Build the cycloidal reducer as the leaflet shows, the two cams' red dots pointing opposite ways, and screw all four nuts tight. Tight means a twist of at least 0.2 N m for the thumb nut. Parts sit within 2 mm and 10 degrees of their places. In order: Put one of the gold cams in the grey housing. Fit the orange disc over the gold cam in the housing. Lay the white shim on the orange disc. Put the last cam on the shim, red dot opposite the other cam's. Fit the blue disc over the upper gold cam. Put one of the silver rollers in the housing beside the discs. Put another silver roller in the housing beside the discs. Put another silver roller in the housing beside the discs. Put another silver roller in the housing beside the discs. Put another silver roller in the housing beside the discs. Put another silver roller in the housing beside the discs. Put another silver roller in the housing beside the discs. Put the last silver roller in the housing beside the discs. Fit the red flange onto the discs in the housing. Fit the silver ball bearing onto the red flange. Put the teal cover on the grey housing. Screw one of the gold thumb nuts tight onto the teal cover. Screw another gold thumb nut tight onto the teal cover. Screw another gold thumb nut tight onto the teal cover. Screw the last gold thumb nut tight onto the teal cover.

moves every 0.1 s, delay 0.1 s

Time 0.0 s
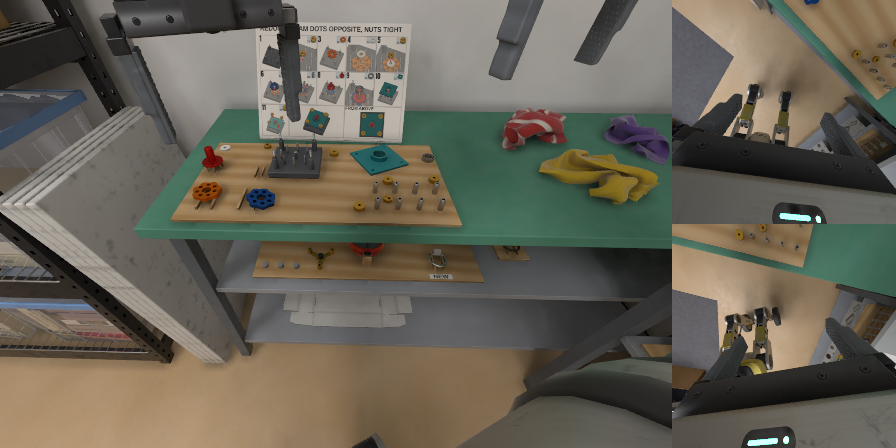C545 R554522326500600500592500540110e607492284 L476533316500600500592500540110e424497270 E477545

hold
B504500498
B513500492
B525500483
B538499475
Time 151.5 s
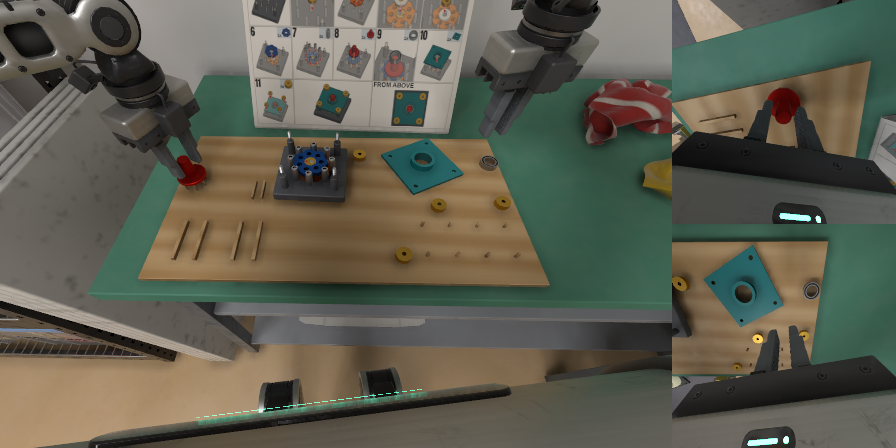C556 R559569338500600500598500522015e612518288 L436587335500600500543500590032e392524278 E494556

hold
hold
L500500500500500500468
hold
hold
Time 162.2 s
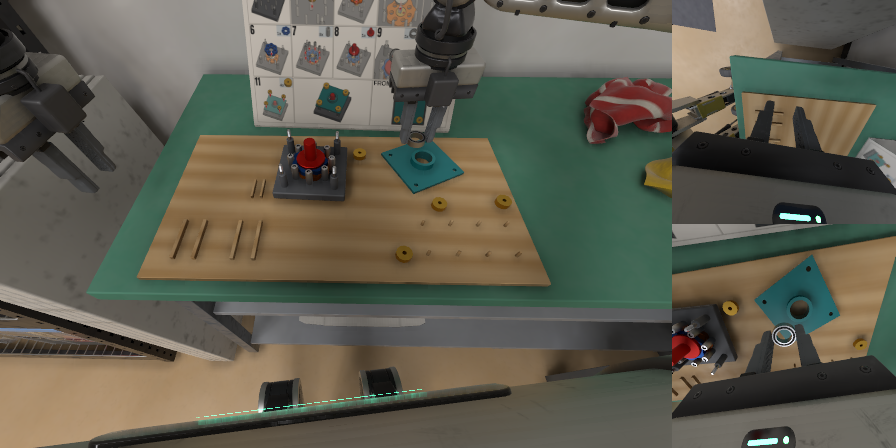C556 R530576343501600500600499508031e593518303 L422568311500600500513500599027e377518255 E494556

R446484495e459489516
R446487495e456489514
R446490495500499501500
R449497496
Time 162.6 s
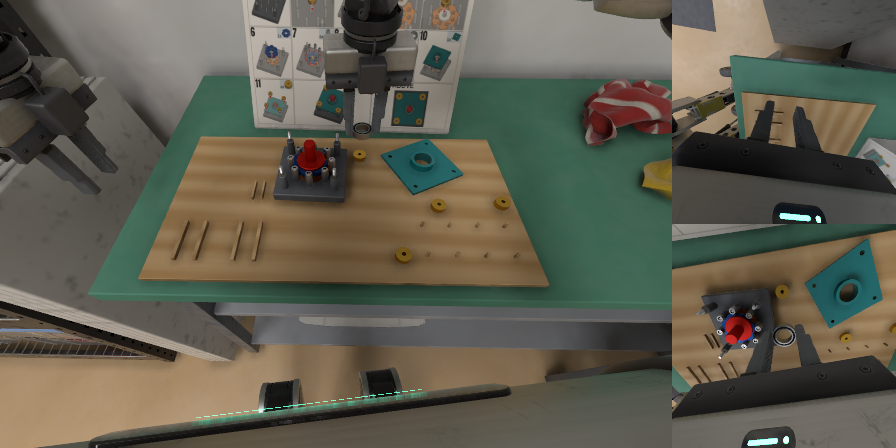C556 R507571341501600500600499508031e575515310 L422569311500600500513500599027e377518255 E494556

R455503496
R468508497
R480510498
R491508499
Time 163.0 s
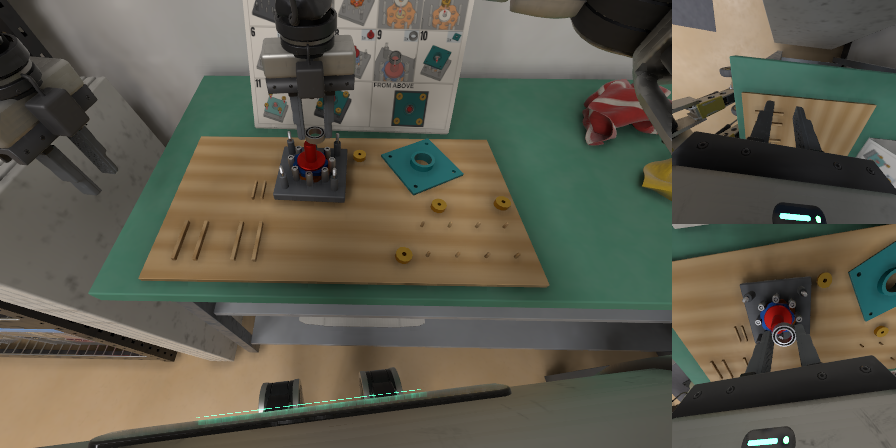C556 R491572339500600500600500509031e558516313 L422569311500600500513500599027e377518255 E494556

hold
R500500500
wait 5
R500500501
R500500502500501500500
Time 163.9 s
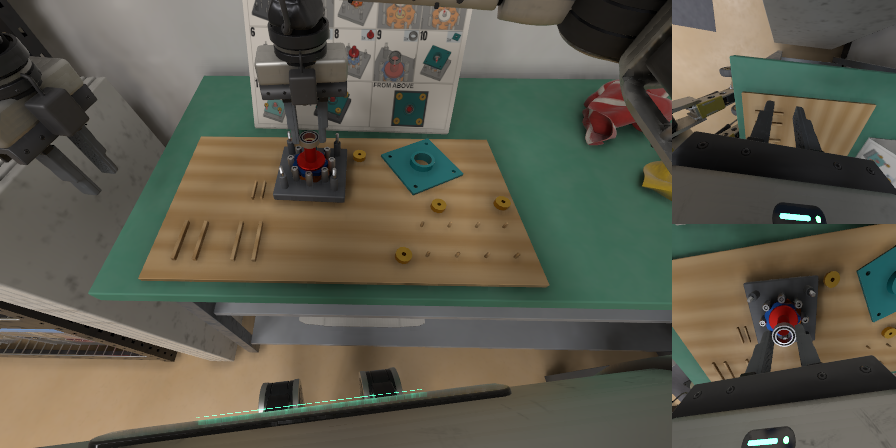C556 R489574339500600500600500509031e556517313 L422569311500600500513500599027e377518254 E494556

R500503502
R500507500
R500509500
R500510500
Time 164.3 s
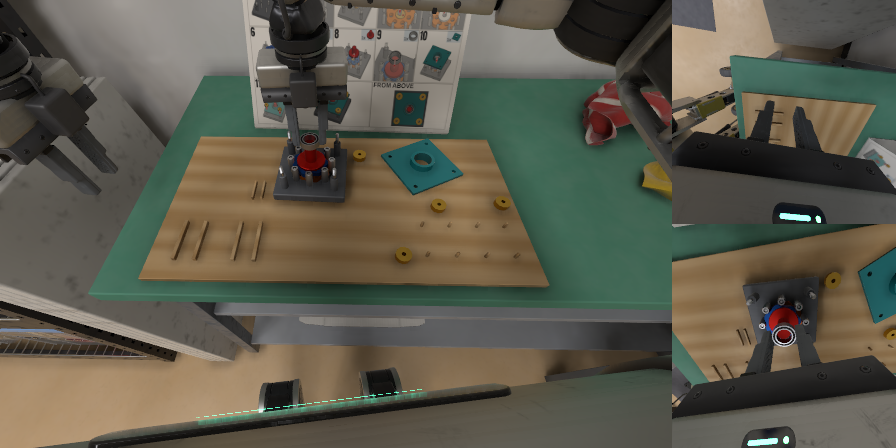C556 R489576339500600500600500508031e556518313 L422569311500600500513500599027e377518254 E494556

R500511500
R500511500
R500511500
R500511500
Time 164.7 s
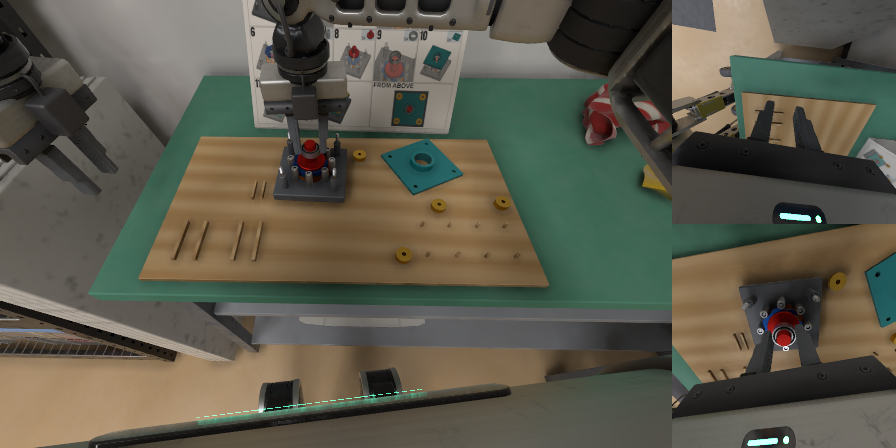C556 R489581340500600500600500508031e556520313 L422569311500600500513500599027e377518254 E494556

R500509500
R500505500
R500502500
hold
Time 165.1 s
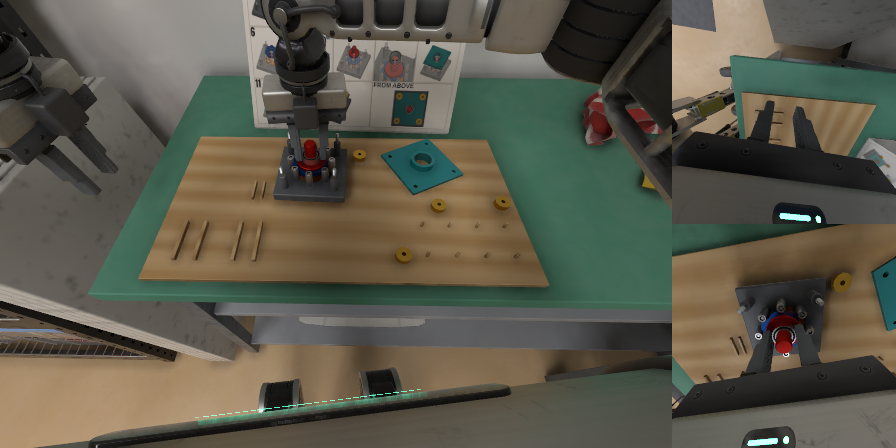C556 R489584340500600500600500508031e556522314 L422569311500600500513500599027e377518254 E494556

hold
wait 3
R500500500500500500514
R500500500500500500506
hold
